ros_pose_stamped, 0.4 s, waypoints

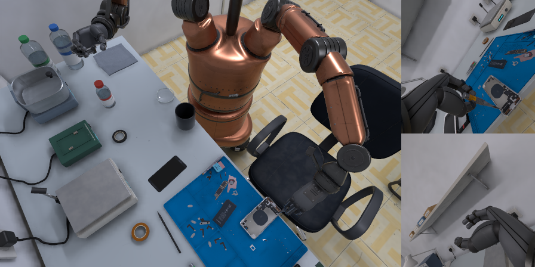R 464 -349 384, 79 60 15, 59 -80 12, 29, tips 13 18 105, 20 60 105, 5 60 105, -9 34 55. L 717 219 119, 19 -9 -98, -68 71 -19, 5, tips 7 -30 102, 18 -47 105, 5 -49 106, -8 -26 62. Camera 874 -42 793, -47 -3 -88, -13 99 3
right_pose: {position: {x: 0.4636, y: -0.3486, z: 0.3839}, orientation: {x: -0.604, y: -0.245, z: -0.732, w: 0.197}}
right_gripper: {position: 0.0295}
right_thumb: {thumb_x: 0.0128, thumb_y: 0.0181, thumb_z: 0.1046}
right_index: {index_x: 0.0202, index_y: 0.0599, index_z: 0.1053}
right_middle: {middle_x: 0.0050, middle_y: 0.0605, middle_z: 0.1055}
right_ring: {ring_x: -0.0085, ring_y: 0.0337, ring_z: 0.0551}
left_pose: {position: {x: 0.7171, y: 0.2185, z: 0.1187}, orientation: {x: -0.372, y: 0.922, z: -0.076, w: 0.073}}
left_gripper: {position: 0.0053}
left_thumb: {thumb_x: 0.0072, thumb_y: -0.0297, thumb_z: 0.1024}
left_index: {index_x: 0.0184, index_y: -0.0466, index_z: 0.1050}
left_middle: {middle_x: 0.0048, middle_y: -0.0487, middle_z: 0.1059}
left_ring: {ring_x: -0.0078, ring_y: -0.0260, ring_z: 0.0618}

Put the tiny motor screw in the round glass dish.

right_pose: {position: {x: 0.4642, y: -0.3485, z: 0.3836}, orientation: {x: -0.604, y: -0.245, z: -0.732, w: 0.198}}
right_gripper: {position: 0.0297}
right_thumb: {thumb_x: 0.0121, thumb_y: 0.0173, thumb_z: 0.1046}
right_index: {index_x: 0.0202, index_y: 0.0597, index_z: 0.1053}
right_middle: {middle_x: 0.0050, middle_y: 0.0607, middle_z: 0.1055}
right_ring: {ring_x: -0.0085, ring_y: 0.0338, ring_z: 0.0548}
left_pose: {position: {x: 0.7183, y: 0.2184, z: 0.1180}, orientation: {x: -0.520, y: 0.848, z: -0.063, w: 0.075}}
left_gripper: {position: 0.0000}
left_thumb: {thumb_x: 0.0095, thumb_y: -0.0354, thumb_z: 0.1009}
left_index: {index_x: 0.0178, index_y: -0.0422, index_z: 0.1035}
left_middle: {middle_x: 0.0048, middle_y: -0.0458, middle_z: 0.1047}
left_ring: {ring_x: -0.0080, ring_y: -0.0257, ring_z: 0.0617}
